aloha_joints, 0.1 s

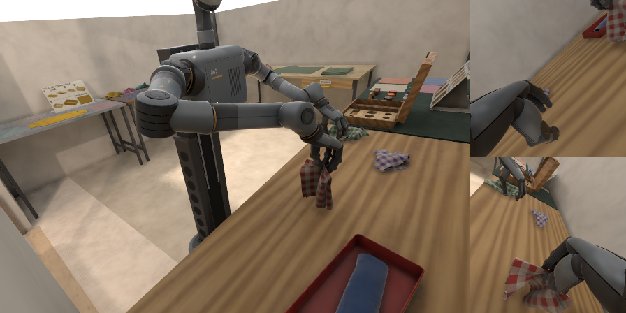R joints 64 65 -76 118 68 -41 17, 543 -63 971, 0 0 -100, 56 83 0, 0, tips 16 38 122, 24 54 125, 6 53 125, -13 48 121. L joints -24 66 -8 132 31 -41 32, 458 312 913, 13 -4 -99, -96 24 -14, 40, tips 16 -18 123, 26 -75 125, 6 -75 124, -15 -75 121. Torso joints 706. Base. Camera 749 -716 1379, -58 66 -47, 78 61 -11
[-0.418, 1.148, -0.145, 2.300, 0.542, -0.708, 0.550, 0.42, 0.016, -0.018, 0.123, 0.026, -0.075, 0.125, 0.006, -0.075, 0.124, -0.015, -0.075, 0.121, 1.111, 1.133, -1.320, 2.064, 1.186, -0.720, 0.300, 0.00, 0.016, 0.038, 0.122, 0.024, 0.054, 0.125, 0.006, 0.053, 0.125, -0.013, 0.048, 0.121, 0.706, 0.000, 0.000, 0.000]

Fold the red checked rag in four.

[-0.417, 1.148, -0.145, 2.300, 0.542, -0.708, 0.550, 0.42, 0.017, -0.018, 0.123, 0.027, -0.075, 0.125, 0.006, -0.075, 0.124, -0.016, -0.075, 0.121, 1.111, 1.133, -1.320, 2.064, 1.186, -0.720, 0.300, 0.00, 0.020, 0.061, 0.112, 0.023, 0.038, 0.118, 0.006, 0.045, 0.121, -0.013, 0.048, 0.121, 0.706, 0.000, 0.000, 0.000]
